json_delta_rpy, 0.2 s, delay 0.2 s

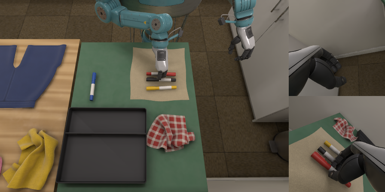R 407 -2 20, 0 0 -100, 100 -2 0, 9, tips 16 32 124, 21 55 124, 4 56 124. L 339 330 66, 2 -3 -100, -82 -58 0, 25, tips 15 -27 125, 22 -66 125, 5 -67 126. Base. Camera 795 -90 699, -38 1 -93, 2 100 1

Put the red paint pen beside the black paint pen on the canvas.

{"right": {"position": {"x": 0.2, "y": -0.3, "z": -1.0}, "grip": 0.07, "thumb": {"thumb_x": -0.9, "thumb_y": -12.2, "thumb_z": 3.1}, "index": {"index_x": 0.9, "index_y": 7.0, "index_z": 2.0}, "middle": {"middle_x": 0.0, "middle_y": 3.9, "middle_z": 0.9}}}
